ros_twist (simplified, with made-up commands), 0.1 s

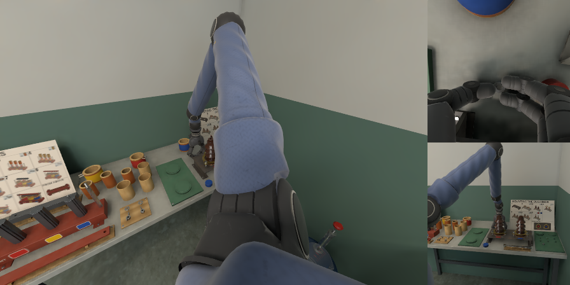R 513 -818 -6, 0 0 -100, -49 -87 0, 7, tips 0 -17 159, 15 13 160, -15 13 160. Base. Head -68 32. Camera 88 -92 642, 32 -78 -53, -93 -38 0

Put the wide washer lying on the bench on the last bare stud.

twist: {linear: {x: -0.015, y: 0.003, z: 0.091}, angular: {x: 0.01, y: 0.01, z: 0.13}}
gripper: {position: 0.001}
thumb: {thumb_x: 0.000, thumb_y: 0.000, thumb_z: 0.000}
index: {index_x: 0.000, index_y: 0.000, index_z: 0.000}
middle: {middle_x: 0.000, middle_y: 0.000, middle_z: 0.000}
cmd_vel: {linear: {x: 0.000, y: 0.000}, angular: {z: 0.00}}
head: {pan: 0.00, tilt: 0.00}
